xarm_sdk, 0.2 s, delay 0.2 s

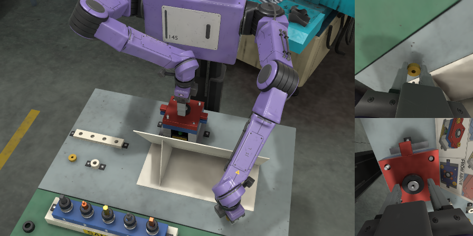R 251 13 968, 0 0 -100, 100 0 0, 60. L 585 256 854, -11 12 -99, -71 -70 0, 28. Base. Camera 1134 222 1975, -62 -17 -77, -26 97 0
right.set_servo_cartesian([251.4, 12.7, 967.6, -180.0, 0.0, 89.9])
right.set_gripper_position(542)
left.set_servo_cartesian([584.8, 256.1, 854.2, -179.9, 9.5, -45.5])
left.set_gripper_position(256)
base.move(0.0, 0.0, 0.0)

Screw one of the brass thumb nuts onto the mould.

right.set_servo_cartesian([287.0, -39.5, 984.7, -180.1, 0.0, 89.9])
left.set_servo_cartesian([594.7, 235.0, 961.1, -179.8, 9.3, -49.5])
left.set_gripper_position(167)
